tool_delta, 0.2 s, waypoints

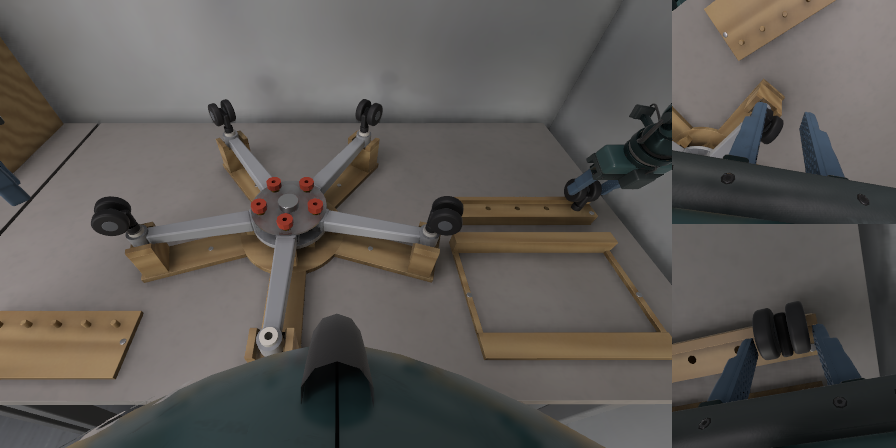R 526 444 482, 0 95 33, 100 0 0, 54. L -423 276 303, 0 100 0, -74 0 67, 33. Base. Head 0 49. Camera 527, 0 76 65, 100 0 0

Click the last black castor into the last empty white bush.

R499500504500500500500 L500500500
